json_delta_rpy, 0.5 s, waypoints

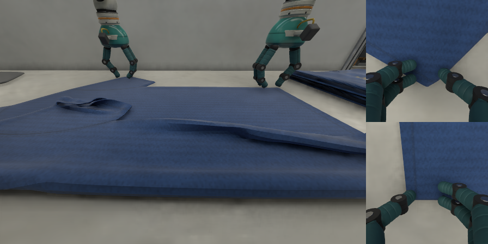R 575 -261 827, 0 -1 -100, 0 100 -1, 30, tips 0 -24 145, 12 23 146, -12 23 146. L 701 224 823, 8 0 -100, 1 100 0, 30, tips 0 24 145, 12 -23 146, -12 -23 146. Base. Head 0 32. Camera 185 0 930, 85 0 -53, 0 -100 0

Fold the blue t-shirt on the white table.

{"right": {"position": {"x": -0.8, "y": 0.0, "z": -8.4}, "thumb": {"thumb_x": 0.0, "thumb_y": -0.7, "thumb_z": 0.4}, "index": {"index_x": 0.0, "index_y": -0.1, "index_z": 0.1}, "middle": {"middle_x": 0.0, "middle_y": -0.7, "middle_z": 0.1}}, "left": {"position": {"x": 0.9, "y": 0.0, "z": -8.6}, "thumb": {"thumb_x": 0.0, "thumb_y": 0.1, "thumb_z": 0.3}, "index": {"index_x": 0.0, "index_y": 0.0, "index_z": 0.1}, "middle": {"middle_x": 0.0, "middle_y": 0.1, "middle_z": 0.1}}, "base": {"forward": -0.1, "left": 0.0, "turn_left": 0.0}}
